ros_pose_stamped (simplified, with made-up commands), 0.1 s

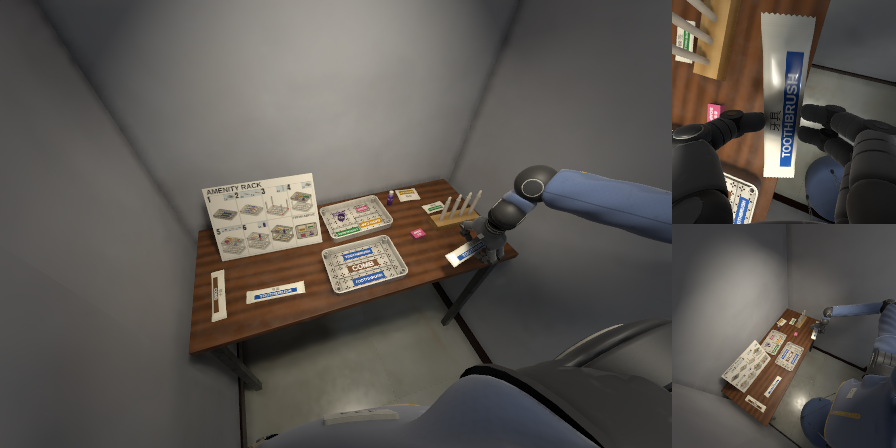R 540 -657 146, 25 -22 -94, -95 -23 -20, 39, tips 0 -33 159, 15 28 160, -15 28 160. Base. Head -15 47. Camera 130 -32 865, 66 -18 -73, -27 -96 -1
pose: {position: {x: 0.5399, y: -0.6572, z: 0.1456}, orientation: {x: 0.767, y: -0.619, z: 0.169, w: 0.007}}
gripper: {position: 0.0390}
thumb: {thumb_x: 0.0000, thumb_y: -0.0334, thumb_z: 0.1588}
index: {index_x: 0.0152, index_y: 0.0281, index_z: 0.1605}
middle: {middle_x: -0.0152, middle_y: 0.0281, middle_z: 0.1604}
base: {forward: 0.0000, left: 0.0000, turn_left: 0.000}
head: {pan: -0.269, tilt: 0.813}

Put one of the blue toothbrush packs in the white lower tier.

pose: {position: {x: 0.5438, y: -0.6512, z: 0.1458}, orientation: {x: 0.770, y: -0.616, z: 0.168, w: 0.006}}
gripper: {position: 0.0236}
thumb: {thumb_x: 0.0000, thumb_y: -0.0289, thumb_z: 0.1570}
index: {index_x: 0.0152, index_y: 0.0257, index_z: 0.1599}
middle: {middle_x: -0.0152, middle_y: 0.0243, middle_z: 0.1588}
base: {forward: 0.0001, left: 0.0000, turn_left: 0.000}
head: {pan: -0.268, tilt: 0.814}
